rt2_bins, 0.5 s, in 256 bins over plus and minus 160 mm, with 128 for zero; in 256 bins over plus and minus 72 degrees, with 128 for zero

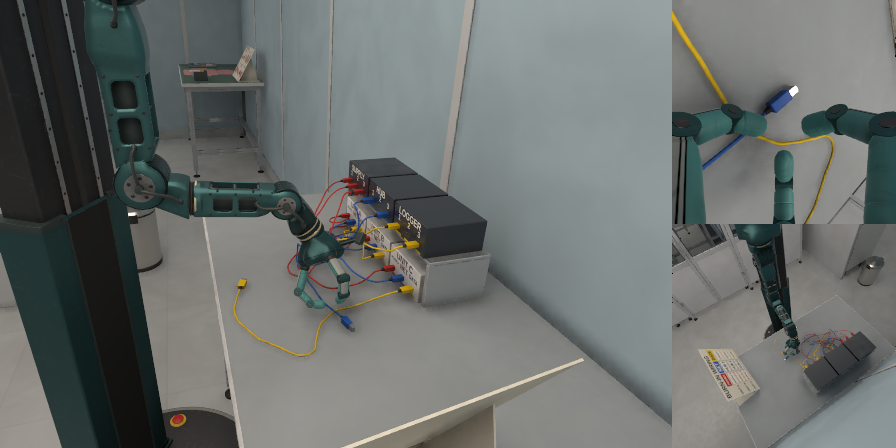R 426 73 39, 42 -43 -80, -34 -89 30, 36, tips 0 -26 137, 23 13 136, -23 13 136. Base. Camera 590 -701 596, -19 88 -42, 97 23 3

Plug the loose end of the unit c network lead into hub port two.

0 135 120 125 128 127 127 206 128 132 128 125 126 128 131 127 128 128 128 128
